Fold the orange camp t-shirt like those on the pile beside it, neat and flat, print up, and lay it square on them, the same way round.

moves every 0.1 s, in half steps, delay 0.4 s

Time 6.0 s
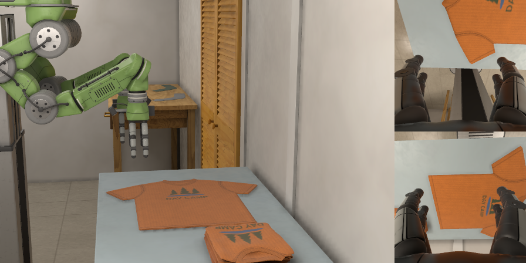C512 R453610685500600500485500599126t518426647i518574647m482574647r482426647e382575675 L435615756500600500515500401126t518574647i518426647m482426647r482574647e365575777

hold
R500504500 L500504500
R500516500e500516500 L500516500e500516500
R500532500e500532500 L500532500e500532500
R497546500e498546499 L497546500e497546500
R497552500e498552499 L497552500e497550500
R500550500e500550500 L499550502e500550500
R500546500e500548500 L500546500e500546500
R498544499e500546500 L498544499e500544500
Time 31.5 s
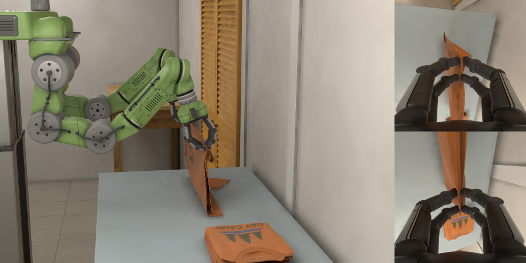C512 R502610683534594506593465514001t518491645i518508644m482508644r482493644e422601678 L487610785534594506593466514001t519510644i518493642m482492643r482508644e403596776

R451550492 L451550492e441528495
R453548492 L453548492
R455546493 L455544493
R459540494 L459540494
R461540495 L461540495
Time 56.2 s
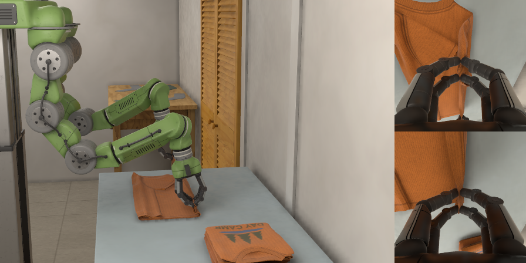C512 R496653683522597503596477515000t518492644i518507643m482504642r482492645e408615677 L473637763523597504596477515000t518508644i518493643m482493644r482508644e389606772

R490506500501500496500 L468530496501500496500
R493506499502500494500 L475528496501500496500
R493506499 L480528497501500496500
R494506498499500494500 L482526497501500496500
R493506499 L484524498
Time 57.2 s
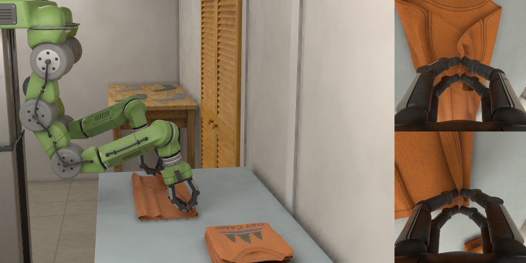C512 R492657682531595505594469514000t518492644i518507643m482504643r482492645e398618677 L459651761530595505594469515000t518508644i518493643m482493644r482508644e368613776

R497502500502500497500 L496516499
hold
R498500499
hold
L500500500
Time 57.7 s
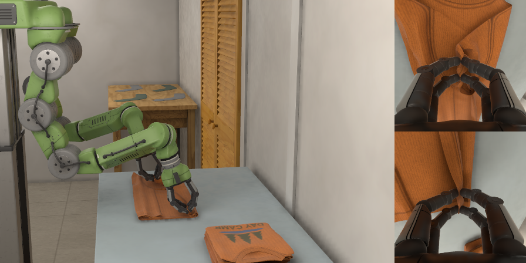C512 R492658682533594505593467514000t518492644i518507643m482504643r482493645e396618677 L458657761533594505593466515000t518508644i518493643m482493644r482508644e365614777

hold
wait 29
R497498500498500503500 L496498499500500503500
R494498501497500508500t500521488i500471482m500474483r500530480 L493498499499500507500t500479489i500530482m500530482r500470481
R493498499498500509500t500515493i500478489m500481490r500523487 L493498499498500509500t500485493i500523488m500523488r500477488
R493498499498500509500t500503499i500495498m500498499r500506497 L493500499498500509500t500498499i500506498m500505498r500494498
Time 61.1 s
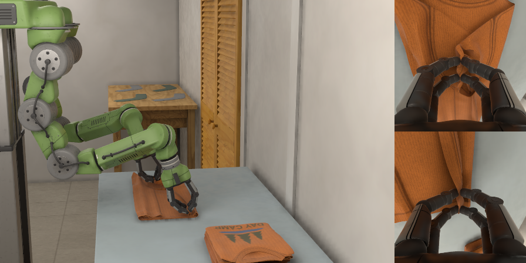C512 R492658682534594506593466514000t518492644i518507643m482504643r482493645e396618677 L459657761533594505593466515000t518508644i518492643m482493643r482508644e365614777

R493498499498500509500t500493502i500508503m500511504r500493502 L493498499498500509500t500508502i500493502m500493502r500507502
R493498499498500509500i500509503m500511504r500492502 L491498498498500509500t500508503i500492503m500491503r500508503
R493498499500500510500t500488502i500514503m500515503r500488501 L491498498498500509500t500512503i500487503m500486503r500513503
R493498499500500510500t500496501i500506501m500506501r500495501 L493498499498500509500t500505501i500494501m500494501r500506501
R492498497498500509500t500494500i500507500m500507500r500493500 L494498501498500509500t500506500i500493500m500494500r500507500
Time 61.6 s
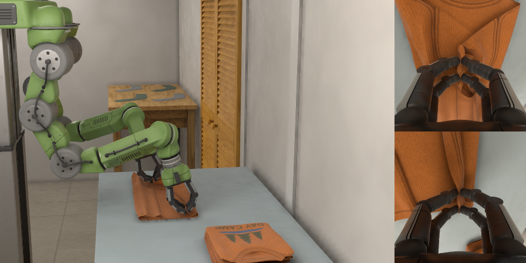C512 R490658682527596504595473515002t518490645i518508644m482507644r482491645e399617677 L457657761527596504595473515002t518509644i518492644m482492644r482509645e367614776

R493498499498500509500t500498500i500502500m500502500r500498500 L493500499498500509500t500501500i500498500m500499500r500501500
R493498499498500509500t500494500i500506500m500506500r500494500 L492498497498500509500t500505500i500494500m500494500r500506500
R493498499498500509500t500498500i500502500m500502500r500498500 L491498498500500510500t500502500i500498500m500498500r500502500
R493498499498500509500t500494500i500506500m500506500r500494500 L493500499500500510500t500506500i500493500m500493500r500507500
R493498499498500509500t500498500i500502500m500502500r500498500 L493500499498500509500t500501500i500498500m500498500r500502500
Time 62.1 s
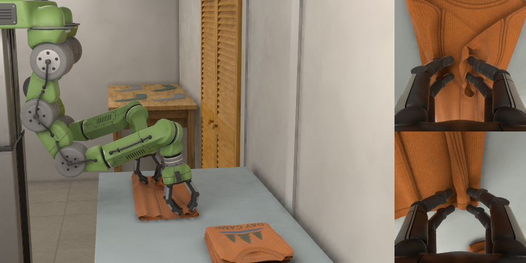C512 R488658681518598503597481515025t518479647i518520647m482520647r482480647e402616677 L455657760519598502597481515025t518521647i518480647m482480647r482520647e370613775

R493500499498500509500t500494500i500507500m500507500r500493500 L493498499498500509500t500506500i500494500m500493500r500506500
R493498499498500509500t500498500i500502500m500502500r500498500 L493498499498500509500t500502500i500498500m500498500r500502500
R493498499498500509500t500494500i500507500m500507500r500493500 L493498499498500509500t500507500i500493500m500493500r500507500
R494498498498500509500 L493500499498500509500
hold
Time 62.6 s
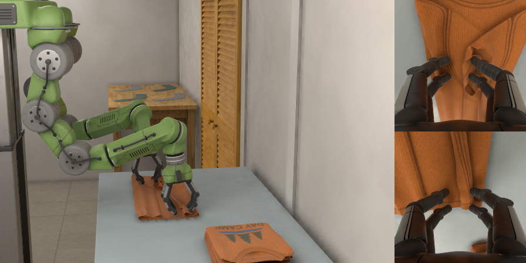C512 R487658681511599502598489515037t518473647i518526647m482526647r482474647e405615677 L453657760510599502598490515036t518526647i518474647m482474647r482526647e373612775

R497498500
hold
hold
hold
hold
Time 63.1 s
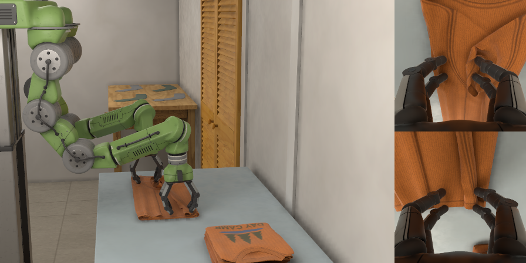C512 R486658681505600501599495515049t518468647i518533647m482532647r482467647e408614677 L452657760505600501599495515049t518533647i518468647m482467647r482533647e375611774

hold
L500500500
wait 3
R494498498499500507500 L494498501499500507500
R491498498497500513500 L491498498497500513500
R491496498498500516500 L490496497498500516500
R491496498498500516500 L490496500498500516500
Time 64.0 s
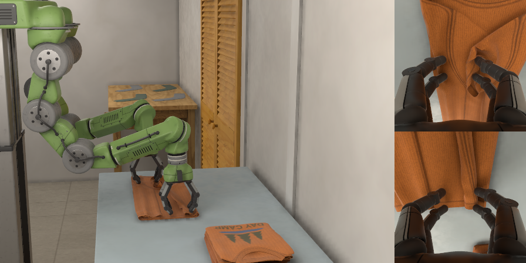C512 R485658681505600501599495515049t518467647i518533647m482533647r482467647e408614677 L452657760505600501599495515050t518533647i518467647m482467647r482533647e375611774

R491496498498500516500 L490494500498500516500
R490496500498500516500 L488494499498500516500
R492494501498500516500 L488496499498500516500
R493494499496500515500 L490496500498500516500
R493494499496500515500e513490503 L491496498498500516500e521472499
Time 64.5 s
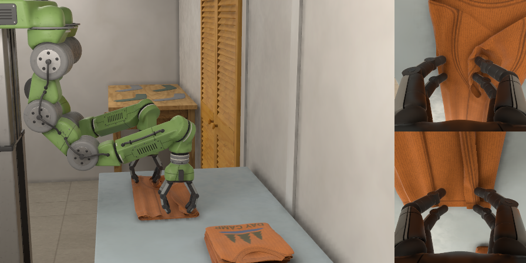C512 R483657681493600499599507515049t518467647i518533647m482533647r482467647e413610678 L450657760493600499599507515050t518533647i518467647m482467647r482533647e380608773

R491496498498500516500 L491496498496500515500
R493496499498500516500 L491496498496500515500
R491496498498500516500 L491496498498500516500
R491496498498500516500 L490494500498500516500
R491496498497500513500 L490494500497500513500
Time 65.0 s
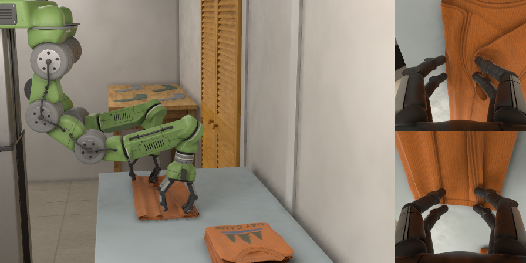C512 R481656680480598497597521515049t518467647i518533647m482533647r482467647e418606678 L448655759479598497596522515050t518533647i518467647m482467647r482533647e386602773

R490498500498500509500 L488496499
R487498500 L488498499500500503500
R486500499 L487500497
R488498499 L487500497
R488500499 L487500497
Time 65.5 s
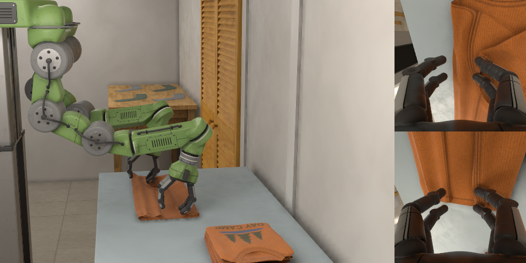C512 R479655680466594495593534514049t518467647i518533647m482533647r482467647e423598678 L445654759466594495593534514050t518533647i518467647m482467647r482533647e389597772

R488500499 L488498499
R488500499 L487500500
R491498498 L488500499
R493500499 L491500498
hold
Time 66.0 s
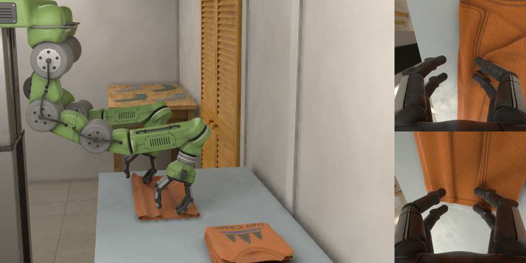C512 R476656680466594495593535514049t518467647i518533647m482533647r482467647e420599678 L442654758466594495593535515050t518533647i518467647m482467647r482533647e387597772

Re500470500 Le497478500
hold
hold
Le497478500
hold
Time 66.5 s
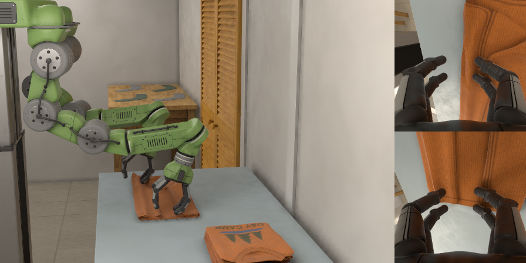C512 R475656679466594495593535514049t518467647i518533647m482533647r482467647e419596678 L440654758466594495593535515050t518533647i518467647m482467647r482533647e386597773

hold
R497496500501498498500 L500494500498502499500
R497492500502494497500 L501490498498504496500
R496490502502490497500 L501488498498506496500
R495490504504490498500 L501488498500506497500t500499500m500501500r500499500
R498488503504490498500 L504486498500508497500
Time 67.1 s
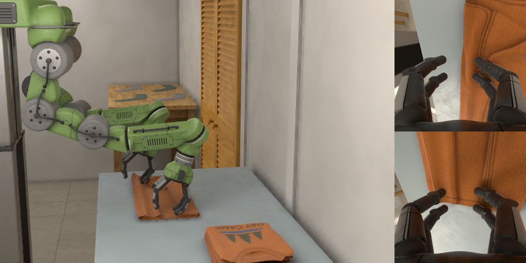C512 R475656679466594495593534515049t518467647i518533647m482533647r482467647e419595678 L441654758466594495593535514050t518533647i518467647m482467647r482533647e386597773

R498486503504490498500t500501500i500499500m500499500r500501500 L505484496498508496500i500501500
R496488502504488498500 L505484496498508496500
R495488504504486498500r500502500 L504482495498510496500m500501500
R496484505505484496500r500501500 L505482494496510495500
R495484504506484495500t500501500i500498500m500499500r500502500 L508480493496510495500t500499500i500501500m500501500r500499500
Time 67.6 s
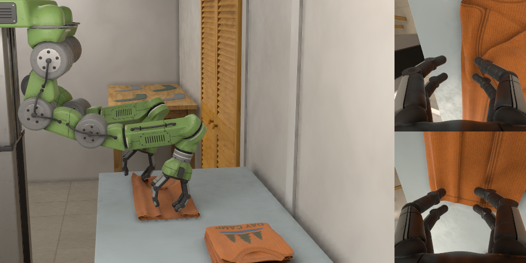C512 R475653680469595495592532524049t518468647i518533647m482533647r482467647e417594678 L442651757468595496594532508049t518532647i518467647m482468647r482532647e386596772

R495484504506482495500i500499500r500501500 L510482493496512495500
R494488505506480495500i500498500m500499500r500502500 L512482491496514495500t500498499i500502499m500501499r500498499
R495490506506478495500i500499500m500499500r500501500 L513486490496516492500i500501500m500501500
R495492506508476496500t500501500 L514492488496518492500
R494496508508474496500m500499500 L518496486496520495500i500501500m500501500
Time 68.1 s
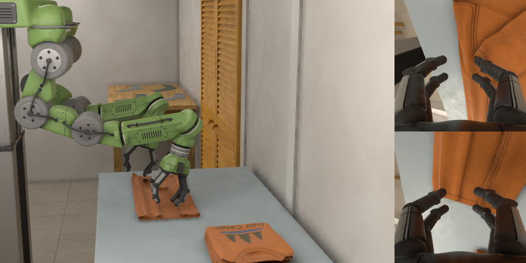C512 R474649681473596496588527539046t518469647i518531647m482532647r482469647e414592678 L444646756472596496596528498047t518531647i518468647m482469647r482532647e386593772

R494498508506472495500i500499500r500501500 L521498483498522496500i500501500
R494500508505470494500t500501500m500498500 L523498480498524496500t500497500i500506499m500506499r500495500
R494498508505470494500m500499500 L526500477498526496500t500499500i500502500m500502500r500499500
R491500508506468495500t500505499i500493499m500494499r500507499 L528500474498526496500t500497499i500506499m500505499r500495499
R491500508508468493500t500501500i500499500m500499500r500501500 L529500472496528495500t500500501i500499500m500499500r500500501
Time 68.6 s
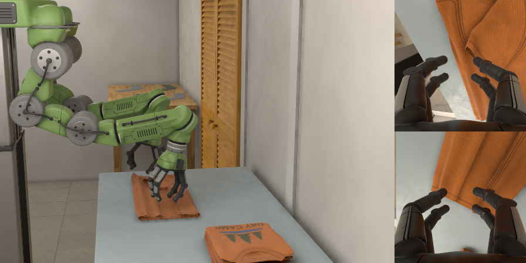C512 R473648683478597496578520559045t518470647i518530647m482531647r482470647e410592678 L449645752476597497595523481044t518530646i518470647m482470646r482530646e389593771

R493500509508466493500t500501500i500499500m500499500 L532498469496528495500t500500501r500501501
R493498509508466493500r500499500 L534498466496528495500t500500501i500499501m500499501r500501501
R493498509505466494500 L537500463498528493500
R491500508506466492500t500501500i500499500m500499500r500502500 L538500461498528493500t500499500r500499500
R491500508508466493500r500501500 L539500459496528495500i500501500m500501500
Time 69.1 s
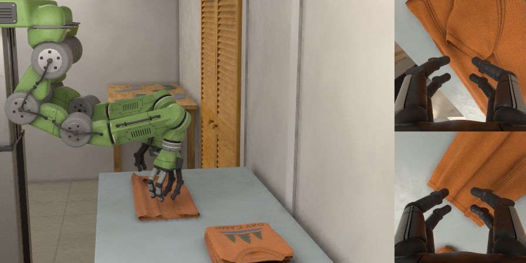C512 R472648685485599497558512580039t518472647i518527647m482528647r482473647e405593678 L457645745479598501588520457039t518528647i518473646m482473646r482527647e397592767

R491498508508468493500e484514498 L540502458496528495500e540482475
R493498509506468495500t500504499i500494499m500494499r500506499 L541502456496526495500t500499500m500501500r500499500e538482474
R491500508506470495500t501500500i500499500m500499500r500501500 L543500455496526495500i500501500e539486472
R493500509505470494500t500504500i500495499m500495499r500506499 L543502455496526495500t500499500m500501500r500499500
R493500509505472494500t500499500i500500501m500500501r500499500 L540502455496524495500
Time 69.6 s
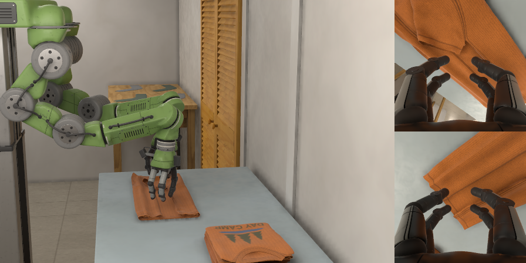C512 R470648687492600499532503595037t518473647i518526647m482527647r482474647e399595678 L468645735483598504575516436038t518527647i518473647m482473647r482527647e407590761

R494500508506474495500t500500501i500501500m500501500 L537502458498522493500t500499500i500501500m500501500r500499500
R492500507506474495500t500499500 L537502458496520495500
R492500507504476495500i500501500m500501500 L536504460496518495500t500499500i500501500m500501500r500499500
R494500508504478495500t500501500 L534502463496518495500
R495498506505480496500 L531504466498518496500t500499500i500501500m500501500r500499500
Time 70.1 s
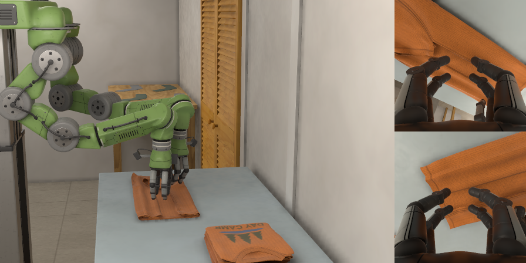C512 R469648690497600503506497600032t518475646i518523647m482524647r482477646e395597677 L479646723487599506559512420036t518526647i518474647m482474647r482526647e418587753

R494498505504482498500m500499500 L530502468498516496500m500501500
R495500506502484497500 L526504470498512496500
R495500506502486497500t500501500 L524502473498512496500t500499500i500501500r500499500
R494500505502486497500i500499500r500501500 L520502477497510498500m500501500
R495498504502488497500 L520500477497510498500
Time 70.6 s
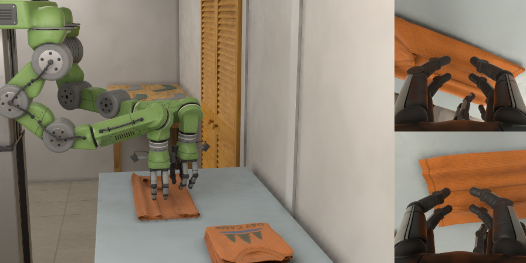C512 R468649691500600506486494599033t518476647i518524647m482525646r482476646e393597677 L488648713490599506545510411033t518524647i518475647m482475647r482525647e426583746

R496500505502490497500 L517502481498508496500
R496500505502490497500r500499500 L516502482498508496500
R496500505501490498500m500499500r500500501 L515502484498508499500
R496498505503492500500 L513500483498508499500
Rr500501500 L507500491
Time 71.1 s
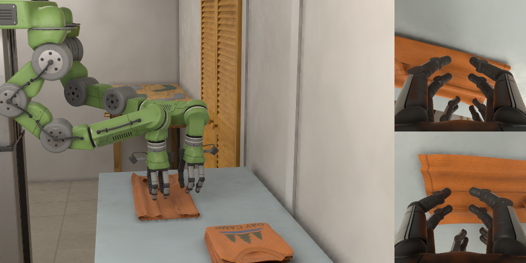C512 R467649692502600509474492596031t518477647i518524647m482524646r482477646e391597677 L494648706493600506537508407031t518523647i518476647m482476646r482524647e432579741

R497498500500498500500
L499498502
hold
hold
hold
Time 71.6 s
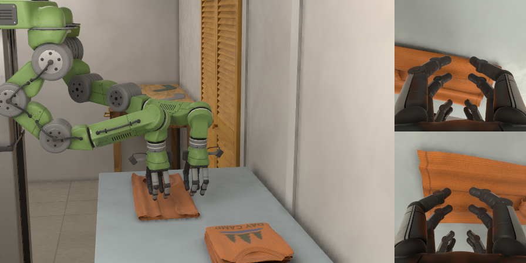C512 R467649693502599510468491594031t518477647i518524647m482523646r482477647e390597676 L497649703493600506532507406031t518523647i518476647m482476646r482524647e435577738

hold
hold
L498496503
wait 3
B500500495
B500500481
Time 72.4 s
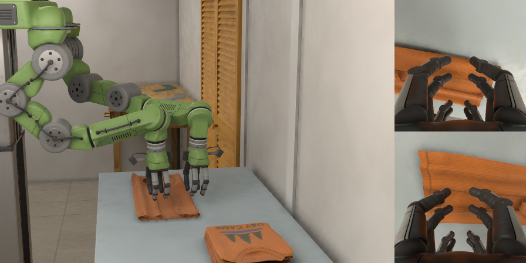C512 R467649693502600510468491594031t518477647i518524647m482523646r482477646e390597676 L497649703494600505533507406031t518523647i518476647m482476646r482524647e435577739

B500500463
B500500450
L496498499 B500500449
B500500458
B500500475
hold
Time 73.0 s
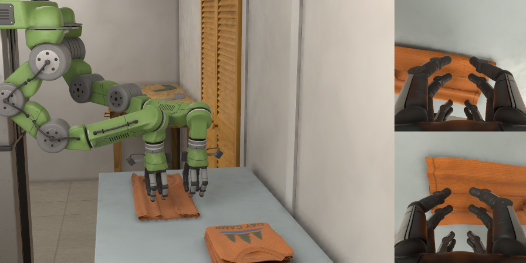C512 R465649685502600510475491596031t518477647i518524647m482523646r482477646e386597674 L496649693494600506526507404031t518523647i518476647m482476646r482524647e436577732

hold
hold
hold
hold
R497504500 L496504502
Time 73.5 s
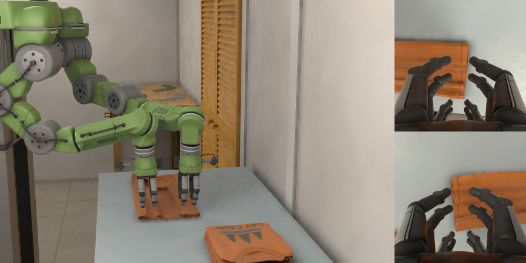C512 R460649675503599510485491598031t518477647i518524647m482523646r482477646e382597672 L492649680495600507516507402031t518523647i518476647m482476646r482524647e437577726

R498512503t500499500m500501500r500499500 L498512503t500501500
R498522506 L498522506
R501528506i500501500r500498500 L499526507i500499500m500499500r500501500
R501530506m500501500 L499530507
R499530504r500499500 L498530506500500497500
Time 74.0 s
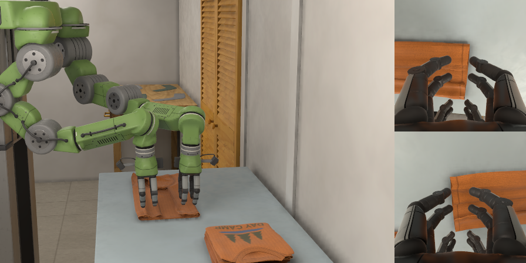C512 R460650675503599510485491598031t518477647i518524647m482523646r482477646e382598673 L492650680495600506516507402031t518523647i518476647m482476646r482524647e437577726

R496524505500500497500 L496524505500502497500
R498516503 L496516502
R498508503
R499502502500500500500 L498500503
hold
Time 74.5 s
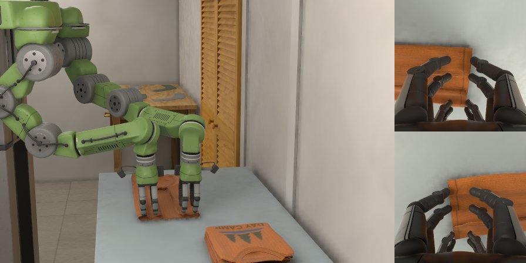C512 R461657676503600509485491598033t518476647i518524647m482524646r482475647e381601673 L492657681495600507516507402033t518524647i518476647m482476647r482525647e437581726

hold
hold
hold
hold
L499500502
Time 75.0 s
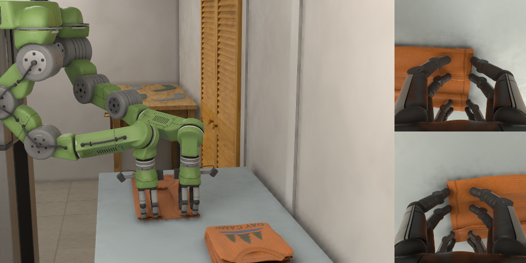C512 R461659676504599509485491598033t518476647i518524647m482524646r482475647e381601673 L492659681496600506515507401033t518524647i518475647m482476647r482525647e437581726

R498500503 L499502502
R498502503
R499502502 L498502503
L498502503
R499502502 L496502502
L497502500
R499502502 L498504503
L498504503t501501500
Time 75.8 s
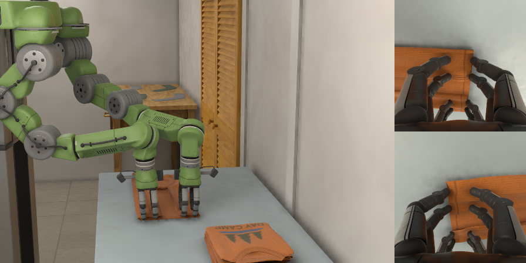C512 R461659676504599509485491598033t518476647i518524647m482524646r482475647e381601673 L492660681496600506515507401033t518524647i518475647m482476647r482525647e437581726

R499502502
R498502503t500501500i500498500m500498500r500502500 L498504503t500499500i500502500m500502500r500498500
R499502504t500504499i500494499m500494499r500506499 Lt500496499i500507498m500506498r500494498
R499502504t500510497i500487496m500487496r500513496 L498504506t500490497i500515496m500514496r500486496
R499502504t500517494i500477491m500477491r500523491 L497504508t500483494i500525491m500524491r500476491
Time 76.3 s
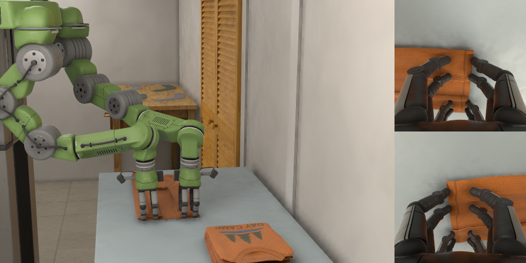C512 R461660676504599509485491598033t518476647i518524647m482524646r482476646e381602673 L492660681496600506515507401033t519524646i518475647m482476647r482524646e437581726

R498502506t500522491i500470486m500471486r500529486 L497504508t500477490i500531484m500531485r500469485
Rt500516494i500478490m500479491r500521491 Lt500482492i500524487m500524488r500476488
R496502505t500511496i500485494m500485494r500515494 L496502505t500487495i500517492m500518492r500482492
Rt500510497i500486495m500486495r500514495 Lt500488496i500516493m500517493r500483493
R498502506t500512495i500484493m500484493r500516493 L496504505t500486494i500519490m500520490r500480490
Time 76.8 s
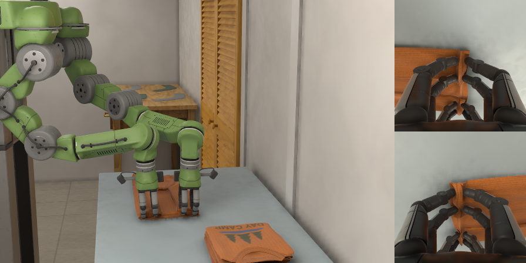C512 R461661677504599509485491598002t518490642i518508641m482508641r482492641e381602673 L492661682496600506515507401003t519511643i518492642m482491642r482509642e437582727

R498504506t500512495 L497504508t500484492i500522488m500523488r500477488
Rt500515493i500480490m500480490r500520490 L497506508t500481490i500526485m500526485r500473485
R498504506t500518491i500476487m500477487r500524487 L497506508t500479489i500529483m500529483r500470483
Rt500520489i500473484m500473484r500527484 L497506508t500478488i500529482m500530481r500470481
R498504506t500522488i500470482m500471482r500530482 L495506509i500530482r500469481
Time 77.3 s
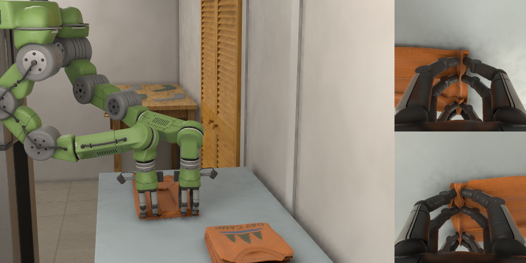C512 R461661678504599509485491598002t518490644i518508643m482508643r482492643e381602672 L492661682496600506515507401003t519510644i518492642m482491643r482509643e436582727

Rt500523487i500470481m500470481r500530481 L495506509t500478488m500531481
R496504505 L495506509
R496504505r500530481 Li500530481
hold
Lt500477487
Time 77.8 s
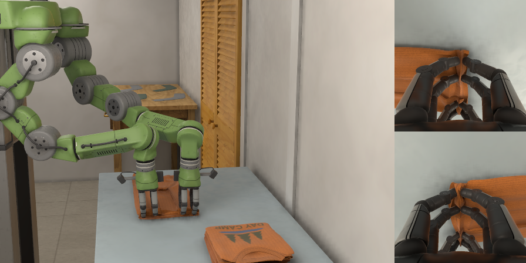C512 R461661678504599509485491598001t519490644i518507643m482508643r482492643e381602672 L492661683496600506515507401002t519510644i518493643m482491643r482508643e436583728

R498504503
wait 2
R498496503 L497500508
R496488502 L497492508
R498480503 L497482508m500531480
R496472505 L498472506
R497466508 L497466508499498502500
